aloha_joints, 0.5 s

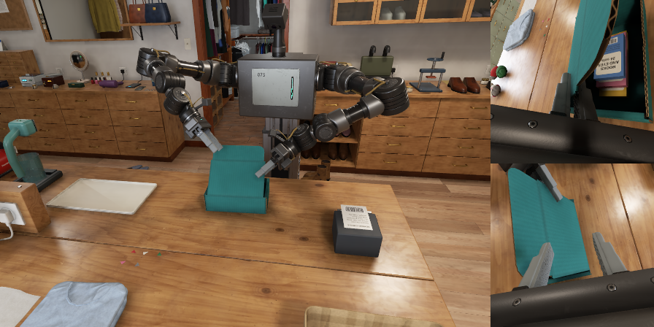R joints 111 37 -114 96 -29 25 -119, 610 -114 218, 17 69 -70, 94 10 32, 54. L joints 94 32 -117 113 -6 -30 -136, 595 32 121, 59 -65 -49, -68 -7 -73, 6. Torso joints 745. Base. Camera 1479 243 638, -85 -25 -46, -27 96 -3
[1.647, 0.557, -2.049, 1.980, -0.098, -0.529, -2.374, 0.06, 1.945, 0.645, -1.995, 1.674, -0.514, 0.429, -2.070, 0.49, 0.745, 0.000, 0.000, 0.000]

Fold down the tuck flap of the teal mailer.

[1.645, 0.556, -2.049, 1.979, -0.097, -0.531, -2.375, 0.06, 1.921, 0.476, -1.903, 1.765, -0.550, 0.285, -1.839, 0.49, 0.745, 0.000, 0.000, 0.000]
